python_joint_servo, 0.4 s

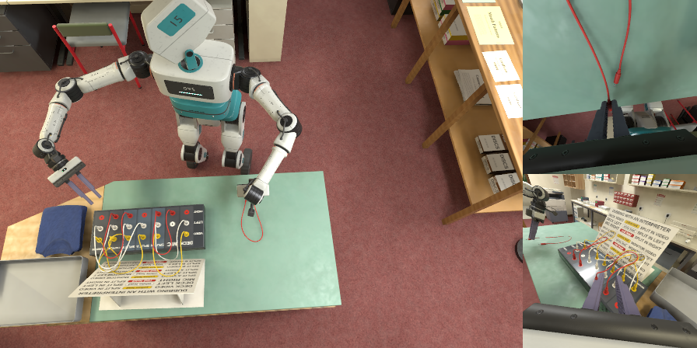R joints 88 59 -77 70 -49 58 -55, 650 -280 198, 50 71 -49, 82 -58 0, 26. L joints 107 42 -120 70 -56 101 34, 445 315 55, -46 -10 -88, 21 -98 0, 11. Torso joints 355. Base. Camera 962 401 1507, -37 -3 -93, -15 99 2
right.servo_j([1.531, 1.032, -1.349, 1.221, -0.852, 1.013, -0.955])
right.gripper.move(0.026)
left.servo_j([1.869, 0.734, -2.093, 1.219, -0.972, 1.763, 0.600])
left.gripper.move(0.011)
torso.move(0.355)
base.move(0.000, 0.000, 0.000)

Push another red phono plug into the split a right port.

right.servo_j([1.531, 1.032, -1.350, 1.222, -0.853, 1.013, -0.954])
left.servo_j([2.035, 0.743, -2.076, 1.371, -0.974, 1.778, 0.656])
left.gripper.move(0.000)
